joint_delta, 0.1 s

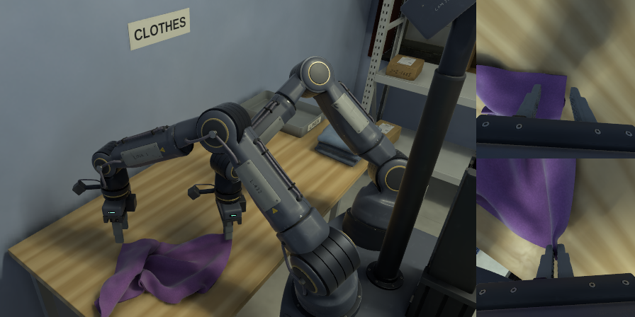R joints -30 56 26 91 -38 60 26, 359 134 58, -3 1 -100, 76 -64 -3, 5. L joints -15 52 -43 68 12 65 19, 577 311 67, -3 4 -100, 61 -79 -5, 45. Torso joints 459. Base. Camera -135 801 842, 48 -68 -55, -80 -59 3

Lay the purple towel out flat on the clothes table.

R500500500500500500500501 L499510502523502465506500 B500500500
